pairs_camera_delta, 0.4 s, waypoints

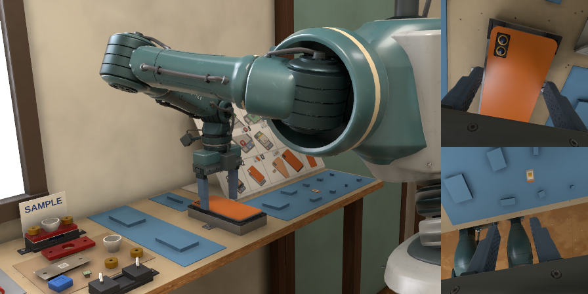R 244 -5 1165, 4 97 23, 72 -19 66, 40. L -3 120 1095, 4 97 23, 72 -19 66, 79. Base. Camera 415, -4 -97 -23

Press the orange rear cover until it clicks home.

L: position x=+12 y=-1 z=-14 | base forward=+0 left=+0 turn_left=+0.0
